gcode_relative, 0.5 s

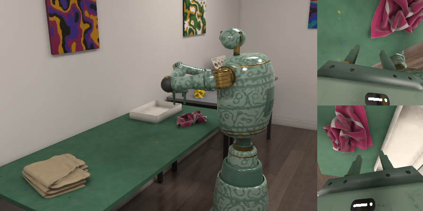R 558 -173 184, 1 1 -100, 90 44 1, 50. L 448 14 183, -1 2 -100, -77 -64 -1, 60. Base. Camera -578 1874 764, 52 -81 -27, -84 -53 -3

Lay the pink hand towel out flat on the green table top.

M100 (base) -1.7 -4.7 -0.2
